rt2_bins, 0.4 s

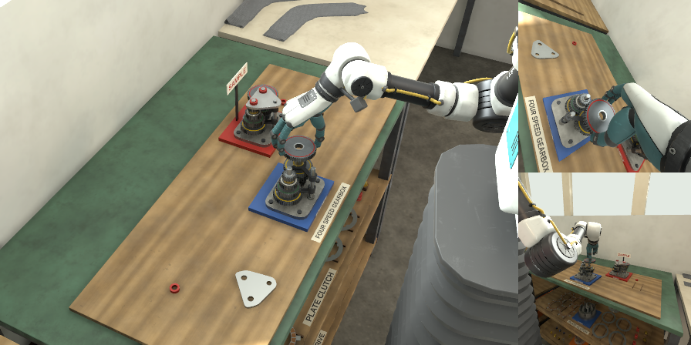R 414 -298 156, 2 1 -100, 90 44 2, 70, tips 15 5 124, 24 90 125, 6 90 126, -10 42 56, -22 41 51. Camera 295 714 1074, 15 -70 -70, -98 -21 1

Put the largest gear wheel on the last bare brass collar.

0 128 128 127 128 128 128 107 128 128 128 128 128 128 128 128 128 128 128 128 128 128 128
